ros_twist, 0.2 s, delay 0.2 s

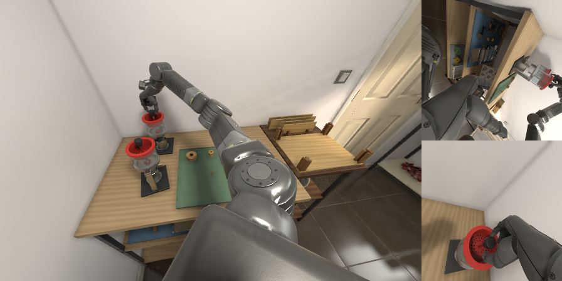R 597 -516 1124, -1 0 -100, 100 9 -1, 23, tips 15 20 124, 15 73 126, 7 43 73, -10 40 65, -22 40 58. L 257 46 951, -4 -91 41, -30 41 86, 96, tips 15 12 123, 21 -106 124, 4 -106 125, -13 -107 122, -28 -104 102. Base. Head -63 41. Camera 29 -78 1481, 35 -68 -65, -89 -46 0

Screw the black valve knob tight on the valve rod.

right_twist: {linear: {x: 0.001, y: 0.002, z: 0.001}, angular: {x: -0.02, y: 0.00, z: 0.05}}
right_gripper: {position: 0.023}
right_thumb: {thumb_x: 0.000, thumb_y: 0.000, thumb_z: 0.000}
right_index: {index_x: 0.000, index_y: 0.000, index_z: 0.000}
right_middle: {middle_x: 0.000, middle_y: 0.000, middle_z: 0.000}
right_ring: {ring_x: 0.000, ring_y: 0.000, ring_z: 0.000}
right_little: {little_x: 0.000, little_y: 0.000, little_z: 0.000}
left_twist: {linear: {x: 0.002, y: 0.001, z: -0.001}, angular: {x: 0.00, y: 0.00, z: 0.00}}
left_gripper: {position: 0.096}
left_thumb: {thumb_x: 0.000, thumb_y: 0.000, thumb_z: 0.000}
left_index: {index_x: 0.000, index_y: 0.000, index_z: 0.000}
left_middle: {middle_x: 0.000, middle_y: 0.000, middle_z: 0.000}
left_ring: {ring_x: 0.000, ring_y: 0.000, ring_z: 0.000}
left_little: {little_x: 0.000, little_y: 0.000, little_z: 0.000}
cmd_vel: {linear: {x: 0.000, y: 0.000}, angular: {z: 0.00}}
head: {pan: 0.00, tilt: 0.00}
